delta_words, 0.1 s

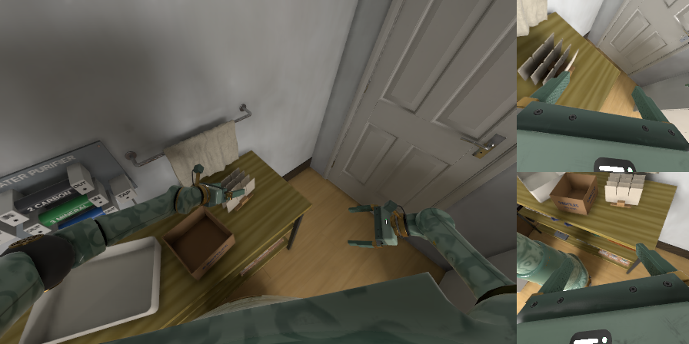R 326 639 292, -73 63 27, 27 -9 96, 110. L -110 608 427, 56 58 59, 83 -32 -47, 110. Base. Head -10 50. Camera 949, 0 77 64, 100 0 0

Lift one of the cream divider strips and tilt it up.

R right 0 L left 11 down 9 away 3 tipaway 4 cw 6 tipleft 10 B500500500
